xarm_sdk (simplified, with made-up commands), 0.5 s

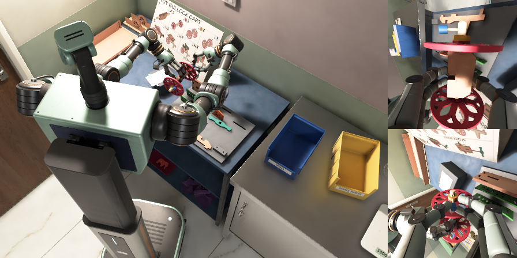R 660 -156 217, 0 71 -70, -23 -68 -69, 8, tips 0 -10 145, 12 18 146, -12 12 146. L 589 -96 193, -23 -68 -70, 23 66 -72, 42, tips 0 44 146, 12 -15 146, -12 -14 146. Base. Camera -459 -390 1367, 54 12 -83, 21 -98 0
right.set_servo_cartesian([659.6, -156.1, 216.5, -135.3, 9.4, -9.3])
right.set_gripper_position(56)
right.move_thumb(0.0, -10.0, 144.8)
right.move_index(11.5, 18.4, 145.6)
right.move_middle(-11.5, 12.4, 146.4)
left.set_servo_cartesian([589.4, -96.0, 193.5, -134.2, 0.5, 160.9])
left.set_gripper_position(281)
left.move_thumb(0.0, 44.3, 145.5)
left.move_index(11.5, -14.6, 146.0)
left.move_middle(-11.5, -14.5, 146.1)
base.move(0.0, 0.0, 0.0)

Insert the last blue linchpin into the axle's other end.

right.set_servo_cartesian([660.1, -147.8, 208.0, -135.2, 9.5, -9.8])
right.set_gripper_position(0)
right.move_thumb(0.0, -5.0, 142.7)
right.move_index(11.5, 17.9, 145.5)
right.move_middle(-11.5, 4.6, 143.5)
left.set_servo_cartesian([589.5, -95.7, 193.8, -134.2, 0.5, 160.9])
left.set_gripper_position(181)
left.move_thumb(0.0, 21.2, 141.9)
left.move_index(11.5, 2.4, 138.8)
left.move_middle(-11.5, 2.3, 138.9)
base.move(-0.1, -0.1, 0.0)
